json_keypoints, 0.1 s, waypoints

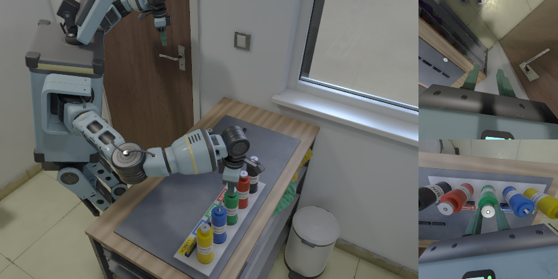R 498 -560 183, 0 0 -100, -46 -89 0, 28. L 403 267 358, 8 -1 -100, 17 99 0, 39. Base. Camera 242 -1277 1025, 18 75 -64, 97 -24 0
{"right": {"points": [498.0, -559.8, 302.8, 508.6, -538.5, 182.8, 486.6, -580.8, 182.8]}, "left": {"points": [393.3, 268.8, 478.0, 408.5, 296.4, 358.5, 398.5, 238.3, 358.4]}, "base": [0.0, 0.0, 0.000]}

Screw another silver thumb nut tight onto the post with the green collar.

{"right": {"points": [498.0, -560.7, 303.4, 515.6, -552.9, 183.4, 480.9, -568.1, 183.3]}, "left": {"points": [393.6, 268.9, 477.3, 408.7, 296.4, 357.8, 398.7, 238.3, 357.7]}, "base": [0.4, 0.1, 0.000]}
